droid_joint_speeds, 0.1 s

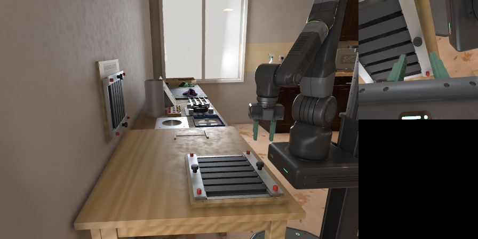R joints -34 6 130 0 44 135, 272 62 157, 1 0 -100, -98 19 -1, 44. Torso joints 459. Base. Camera 591 824 464, -2 -96 -29, -100 3 -3

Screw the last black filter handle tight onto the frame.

[-0.02, -0.17, -0.07, 0.00, 0.24, 0.02, 0.60, 0.000, 0.000, 0.000, 0.00]
